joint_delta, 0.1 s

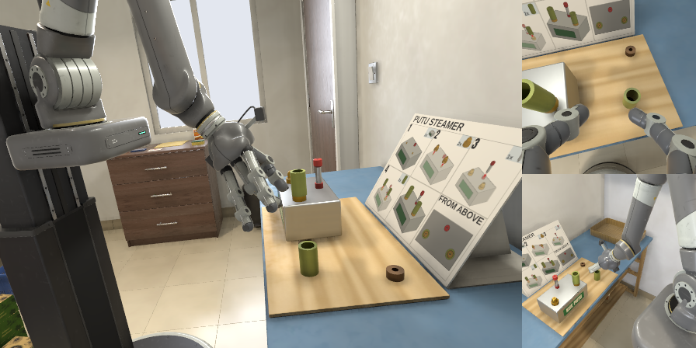R joints 22 28 8 144 -5 -34 104, 535 -74 971, 63 1 -78, -9 -99 -9, 52, tips 0 -39 176, 30 124 157, 0 36 178, -30 125 157. Torso joints 859. Base. Camera 612 -682 1179, -16 95 -26, 98 14 -11

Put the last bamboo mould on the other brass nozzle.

R488601476507637291498499t500500500i500500500m500500500
